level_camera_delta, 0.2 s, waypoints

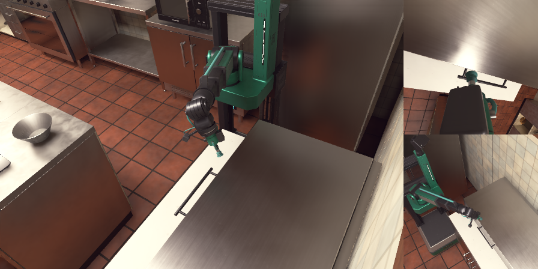R -19 842 740, 33 88 -33, 1 -36 -93, 40. Camera 1121, -7 70 71, 99 10 0

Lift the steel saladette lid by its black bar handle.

R464528488494509484500
